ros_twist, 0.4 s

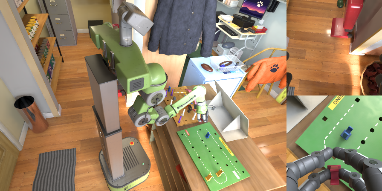R 511 -288 140, 22 -35 -91, -85 -53 1, 0, tips 18 -8 146, 18 5 146, -18 12 147, -18 -12 147. L 139 679 314, 8 49 -87, 99 -17 0, 126, tips 18 74 147, 18 -74 147, -18 -74 147, -18 74 147. Base. Camera -280 -704 1093, 38 61 -70, 88 -47 6

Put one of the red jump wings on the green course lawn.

right_twist: {linear: {x: -0.007, y: -0.239, z: -0.012}, angular: {x: 0.00, y: -0.02, z: -0.52}}
right_gripper: {position: 0.000}
right_thumb: {thumb_x: 0.000, thumb_y: 0.000, thumb_z: 0.000}
right_index: {index_x: 0.000, index_y: 0.000, index_z: 0.000}
right_middle: {middle_x: 0.000, middle_y: 0.000, middle_z: 0.000}
right_ring: {ring_x: 0.000, ring_y: 0.000, ring_z: 0.000}
left_twist: {linear: {x: 0.000, y: -0.001, z: 0.000}, angular: {x: 0.00, y: 0.00, z: 0.00}}
left_gripper: {position: 0.126}
left_thumb: {thumb_x: 0.000, thumb_y: 0.000, thumb_z: 0.000}
left_index: {index_x: 0.000, index_y: 0.000, index_z: 0.000}
left_middle: {middle_x: 0.000, middle_y: 0.000, middle_z: 0.000}
left_ring: {ring_x: 0.000, ring_y: 0.000, ring_z: 0.000}
cmd_vel: {linear: {x: 0.000, y: 0.000}, angular: {z: 0.000}}
